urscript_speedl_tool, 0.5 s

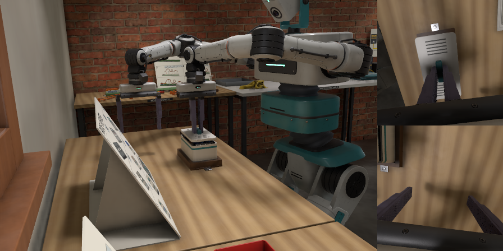R -192 307 1280, 0 100 0, -96 0 -26, 128. L 20 302 1200, 0 100 0, -96 0 -27, 13. Base. Camera 416, -1 23 97, 100 4 0

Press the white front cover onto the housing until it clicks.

speedl(in_tool([0.000, 0.000, 0.000, 0.00, 0.00, 0.00]), a=5) # right
rq_move(0) # right
speedl(in_tool([-0.001, -0.001, 0.023, 0.00, 0.00, 0.00]), a=5) # left
rq_move(255) # left
set_base([0.000, 0.000, 0.000])
